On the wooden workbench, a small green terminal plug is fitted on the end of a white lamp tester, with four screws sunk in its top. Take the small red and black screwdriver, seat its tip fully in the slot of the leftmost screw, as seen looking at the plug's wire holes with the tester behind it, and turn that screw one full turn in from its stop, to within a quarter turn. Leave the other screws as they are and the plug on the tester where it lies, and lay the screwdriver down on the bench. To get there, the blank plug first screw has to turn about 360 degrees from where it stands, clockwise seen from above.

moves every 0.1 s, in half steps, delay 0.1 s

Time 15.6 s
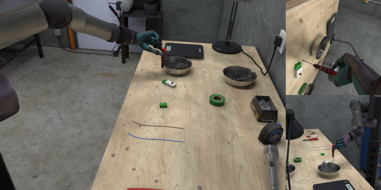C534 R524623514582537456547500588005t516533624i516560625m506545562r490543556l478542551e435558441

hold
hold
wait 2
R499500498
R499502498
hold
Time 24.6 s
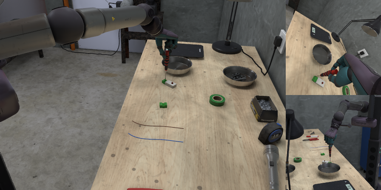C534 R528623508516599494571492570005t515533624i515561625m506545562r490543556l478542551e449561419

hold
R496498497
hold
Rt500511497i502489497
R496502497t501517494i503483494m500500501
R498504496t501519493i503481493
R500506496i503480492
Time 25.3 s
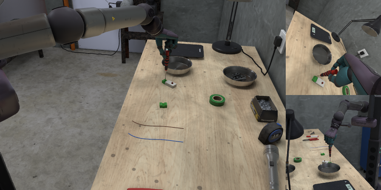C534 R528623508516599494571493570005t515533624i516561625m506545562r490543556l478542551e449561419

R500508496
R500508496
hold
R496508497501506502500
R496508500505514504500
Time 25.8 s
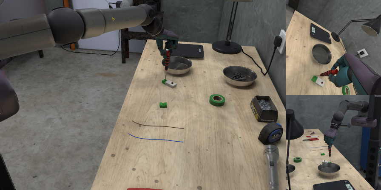C534 R529623508516599494571492570004t515534624i515560625m506545563r490543556l478542551e449561419

R494508501509524509500
R493510504513532511500
R493510504515536512500
R496510505517540511500
R497510504519540510500t504519494i503481493
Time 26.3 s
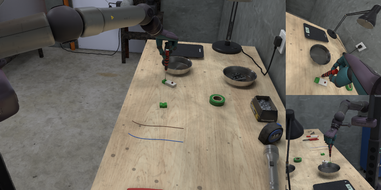C534 R528623509510599499582492556004t513534623i515560625m506545563r490543556l478542551e448560421

R497510504520540512500
R498510501523536513500
R497508499527532513500
R500510496531528511500t505519494
R499508494533524512500
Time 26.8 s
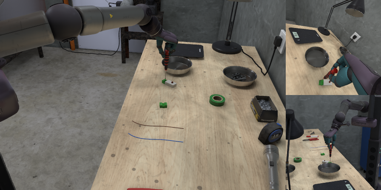C534 R528623510504599512594492534004t513534624i515561625m506545563r490543556l478542551e448559422

R499508494532526510500
R499508494531530508500
R497508495531534507500
R497508495530536505500
R497508495529536503500
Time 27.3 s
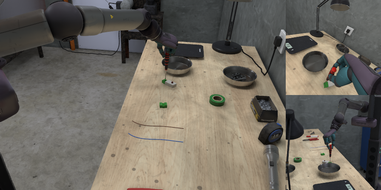C534 R529623510503595531599492514004t515534624i515561625m506545563r490543556l478542551e450557417

R497508495528536501500
R497510495530536500500
R497510495529536499500
R495510496529536496500
R495508496528536497500
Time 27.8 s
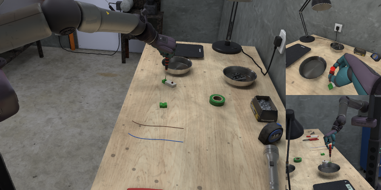C534 R529623509512588547599492489004t516534624i515561625m506545563r490543556l478542551e449552416

R495508498521538496500
R495506498512542498500
R495506498506544499500
R494506497504544498500
R494508497498544501500
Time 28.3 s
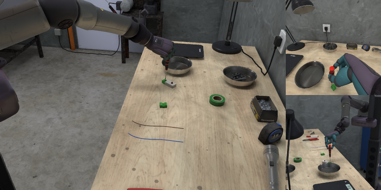C534 R529624509527582551593493463004t516534624i515561625m506545563r490543556l478542551e446550421

R492508497491544505500
R492506497487544509500
R490508498485542510500
R488508495488542511500
R486510494491542509500
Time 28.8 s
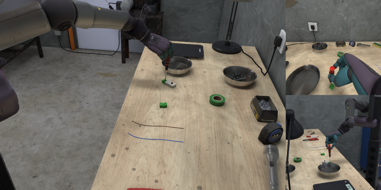C534 R529624508537585537579492439004t517534624i515561625m506545563r490543556l478542551e442555432

R479512491497540504500t500518493
R477514490504538498500
R477514490507534492500
R481514490509530491500
R485514492508524494500t499518494
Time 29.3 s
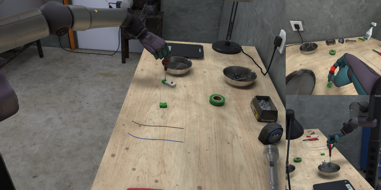C534 R527624506545585527561493421004t518534624i515561625m506545563r490543556l478542551e436563441

R487514493507518496500
hold
R492512497502506499500
hold
Rt498518494
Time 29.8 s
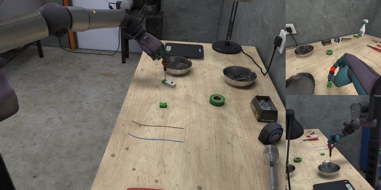C534 R526624505550583525553494416004t517534624i515561625m506545563r490543556l478542551e434565443

hold
hold
R496502497
R496504497
R496506497
Rt498518494i504480492
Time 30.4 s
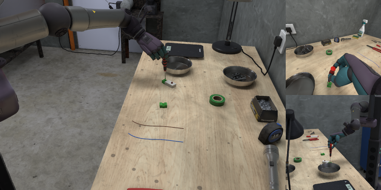C534 R525624506550583525553494415004t517534624i515561625m506545563r490543556l478542551e434564444

hold
hold
hold
hold
hold
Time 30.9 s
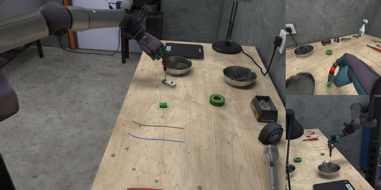C534 R525624506550583525553494415004t516534624i518561625m506545563r490543556l478542551e434564443

Rt498513496i501484495m500500499
Rt497510497i500488496
Rt497507498i499490497
Rt498505498i500491497
Rt498504499i501493498m500500501r500500501l501499501
Rt498504499m500500502
Rt498504499i501495498m500499503r500499502l501499502
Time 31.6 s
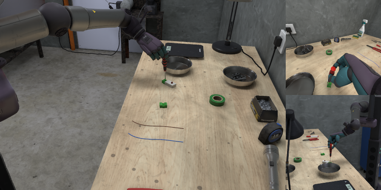C534 R525624505550583525553494415006t515533624i516561625m506545562r490543556l478542551e434564443

Rt498503500i500495499m500499504r500499502l501499502
Ri500496499r500499503l500499502
R496502497t499505499i500494499m500500503l500499502
R496494497t501511497i502489497
R495486496500498500500t501517494i502483494m500500499r500500499l501501500
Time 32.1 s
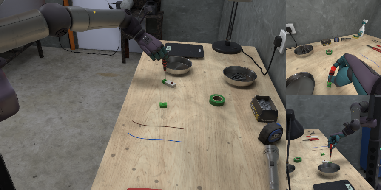C534 R525624506550583525553494415006t514532625i516561626m506544567r490542560l478540554e434564443

R498484496500488500500i503482493m500500497r500501498l501501498
R500482496497476499500t502518494r500501497
R504484498492456502500m500500497l500501498
R509486500489438506500m500501498r500501498
R512486505487422509500t503518494l500501499
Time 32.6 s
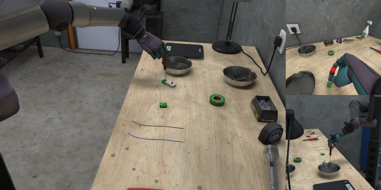C534 R525622506547583529561492421005t513532624i516560625m507544565r490542558l479541552e437558439

R514488509486412512500e542454412
R507490510488406511500e546470406
R505492509491402509500
R498496510496400505500
R495496507499400503500t504518494i502484494m500500499
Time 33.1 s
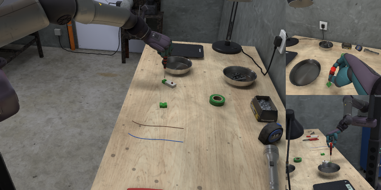C534 R527621508521589540594493466005t513532624i516560625m507545563r490543557l478542551e445548423

R492500506502406499500
R493500504504412495500
R492504502507416492500e539608428
R490508498508420489500e530628437
R489512497510420488500
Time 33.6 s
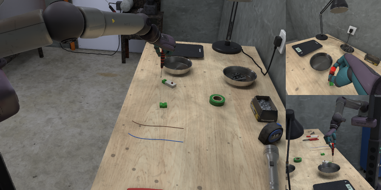C534 R524622510494590544596494527005t514532624i516560625m507545562r490543557l478542551e453556406

R492516493507420487500
R492522493507424487500
R493524495503434489500
R492522497503450492500t505519494r500500499
R493514499502468495500
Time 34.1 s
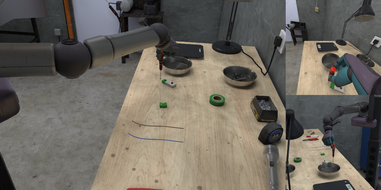C534 R523625509478589540571486569005t514532624i516560625m507545562r490543557l478542551e454578404

hold
hold
Rt502518494
hold
hold
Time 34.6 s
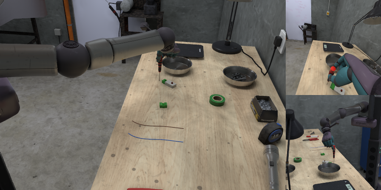C534 R522627509475589537560484579005t517532624i516560625m507545562r490543556l478542551e452581410

hold
hold
hold
R493498499
Rt501518494
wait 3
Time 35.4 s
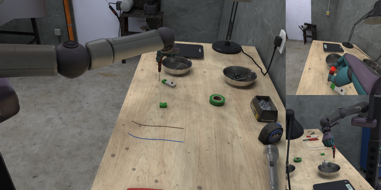C534 R522627509475589537560484578005t516532624i516560625m507545562r490543556l478542551e453581410

hold
R497500499
R497502499
R497504499
hold
R497506499
R495498498
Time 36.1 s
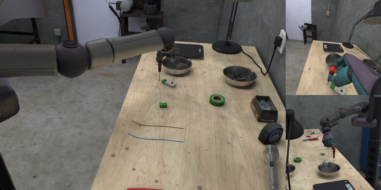C534 R522627509475589538560484579005t516532624i516560625m507545562r490543556l478542551e452581410

hold
Rt500518494
hold
hold
hold
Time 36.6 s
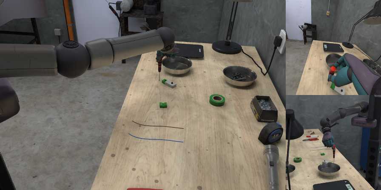C534 R522627509475589537560484578005t516532624i516560625m507545562r490543556l478542551e453581410

R509500486501500497500
R520502474503500494500
R534506457507500492500
R541512449509500486500
R538512455502500483500
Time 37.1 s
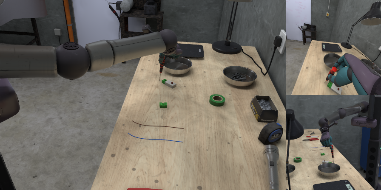C534 R525628506477589539559481578005t516532624i516560625m507545562r490543556l478542551e453581409

R530510471492498477500
R518504491481496472500
R510498506472492467500
R504494516467490463500
R504494521464490462500
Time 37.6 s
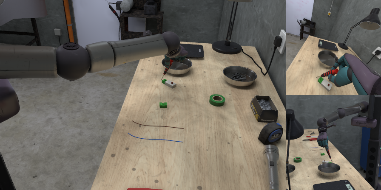C534 R531630502491595531554478581005t515533624i516560625m507545562r490543556l478542551e453581407

R504496521464488462500
R502496521466488461500
R502498521466486461500
R502498521468486460500
R501500520469486462500
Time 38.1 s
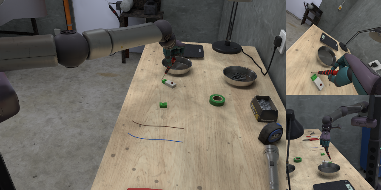C534 R534629505514599509542485590005t515533624i516560625m507545562r490543556l478542551e451575415

R499498519473486467500
R487494518482488478500
R475490517488492490500
R465486516494494497500e503492496
R459484512499496498500
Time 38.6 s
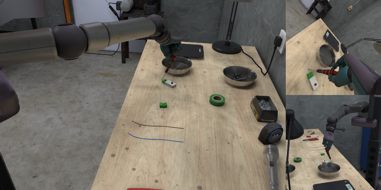C534 R533629508530595497533492594005t515533624i516560625m507545562r490543556l478542551e450572420

R459480499506500490500
R461480486513500482500
R469480484513492482500
R477480491506478486500
R490476507493458490500
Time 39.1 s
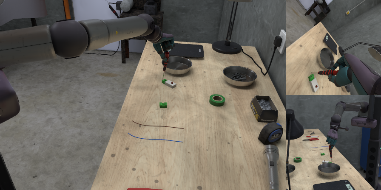C534 R527625508537593502530486594005t515533624i516560625m507545562r490543556l478542551e453565409

R499474519484440490500
R505478513485424488500
R504484500493414486500
R496496484502414478500
R488502477509420475500
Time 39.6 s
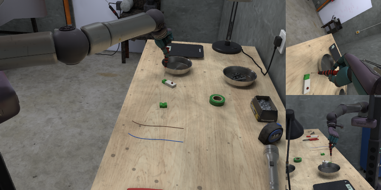C534 R528621511541590512488493599005t515533624i516560625m507545562r490543556l478542551e452571412

R482506478511436474500
R486504482509452479500
R487502489506470486500
R493500495
hold
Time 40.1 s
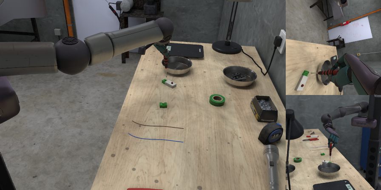C534 R526622508545583533452491587005t514533624i516560625m507545562r490543556l478542551e453578409

R496498497500498500500t503519494i503484495
hold
hold
R496498500
hold
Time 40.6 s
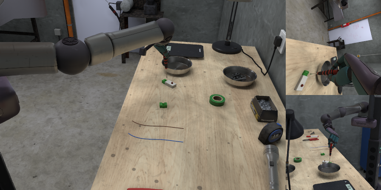C534 R526622508545583534451491586004t515534624i516561626m507545562r490543556l478542551e453578410

Rt503516494i502483494
Rt502514495i501485495
Rt502513495i501486495
Rt502512496i502487496
Ri502488496
Rt502512497
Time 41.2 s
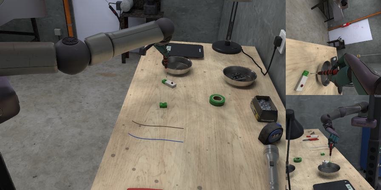C534 R526622508545583534451491586005t515533624i515561626m507545562r490543556l478542551e453578410

hold
Rt501511497i501489497
hold
R496498497500498500500
R492498493501494497500
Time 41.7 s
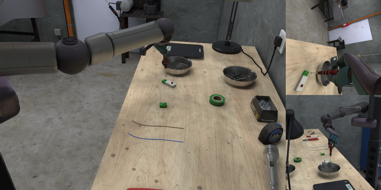C534 R526622508545583534451491586005t516533624i515561626m507545562r490543556l478542551e453578410

R489500488504486495500
R486502482505480493500
R484504479507476492500
R486506482505480493500
R489508488504484495500
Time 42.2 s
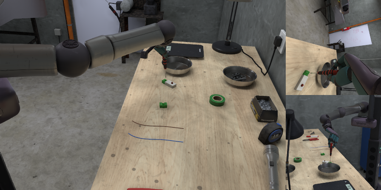C534 R525622506544581539443491582005t516533624i515561626m507545562r490543556l478542551e453579407

hold
hold
hold
hold
hold
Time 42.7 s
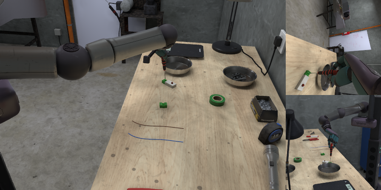C534 R524624505542579544437491577005t516533624i515561626m507545562r490543556l478542551e453581407

hold
R496500497
hold
R496502497
R497502499t500511497
R497504499
hold
R496504500
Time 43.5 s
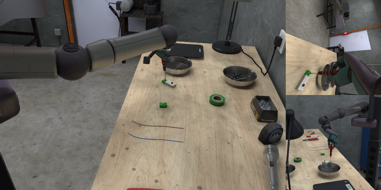C534 R524624505542579544437491577005t515533624i515561626m507545562r490543556l478542551e453581407

hold
R497498499
hold
R496498497
hold
hold
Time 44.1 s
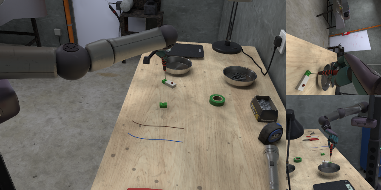C534 R524624505542579544437491577005t515533624i515561626m507545562r490543556l478542551e453581407

hold
hold
R496494500
R495492498
hold
hold
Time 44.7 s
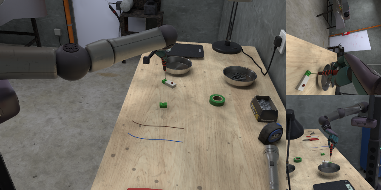C534 R524624505542579544437491577005t515533624i515561626m507545562r490543556l478542551e453581407

R497496499
hold
hold
hold
hold
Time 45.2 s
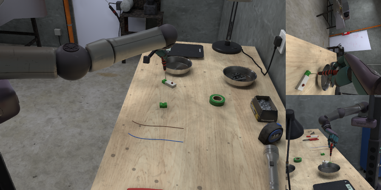C534 R524624505542579544437491577005t515533624i515561626m507545562r490543556l478542551e453581406

R494500501
R490500503
hold
hold
hold
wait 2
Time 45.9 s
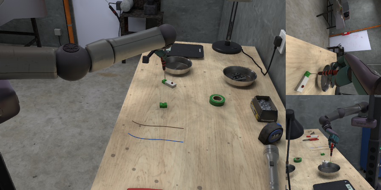C534 R523624505542579544437491577005t515533624i515561626m507545562r490543556l478542551e454581406

R496500497
hold
R497502499
R497502499
hold
R496502500
R496504500
hold
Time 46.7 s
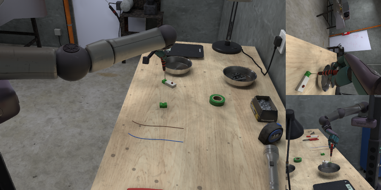C534 R523624505542579544437491577005t515533624i515561626m507545562r490543556l478542551e453581406

R497504499
R497498499
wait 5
Rt502511497i502488496
R497500499t503517494i503482493m500500501
R498504501t504520493i504479492
R501506502t503521493
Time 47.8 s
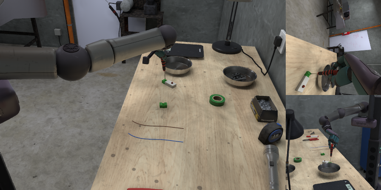C534 R523625506542579544437491577005t515533624i515560626m507545562r490543556l478542551e453581407

R501510502
R501510502
hold
R500508500498506501500
R501508502499514503500
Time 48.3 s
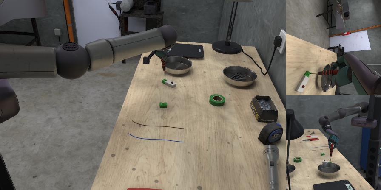C534 R524625506542579544437490577004t514534624i517560626m507545563r490543556l478542551e453581409

R505506504497524508500
R509504509496530513500t505520493m500500499
R513502511491534518500
R515502515489536522500
R512502514487538523500t506520493
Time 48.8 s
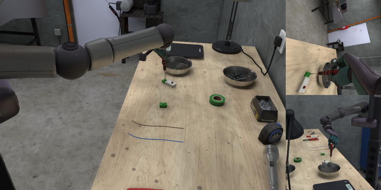C534 R525624507543582537449488585004t514534624i517560626m507545562r490543556l478542551e453580408

R506502512487538523500
R503502510488538520500
R499504507490540516500
R497506506494542514500
R493508504496542513500t507521493
